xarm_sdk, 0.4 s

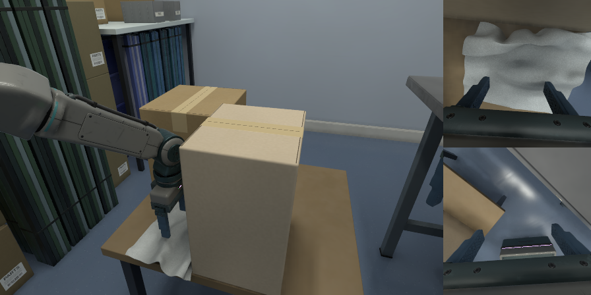R 693 43 731, 0 0 -100, 0 -100 0, 110. L 413 487 492, 0 0 -100, -70 -71 0, 88. Camera 298 -26 973, 39 79 -48, 89 -45 -2
right.set_servo_cartesian([693.4, 43.4, 730.6, 179.9, 0.1, 0.0])
right.set_gripper_position(850)
left.set_servo_cartesian([412.7, 486.8, 492.1, -180.0, 0.1, -44.8])
left.set_gripper_position(680)

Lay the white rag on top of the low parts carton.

right.set_servo_cartesian([693.1, 43.4, 730.6, 179.9, 0.2, 0.0])
left.set_servo_cartesian([412.0, 486.0, 462.0, -179.8, 0.2, -44.8])
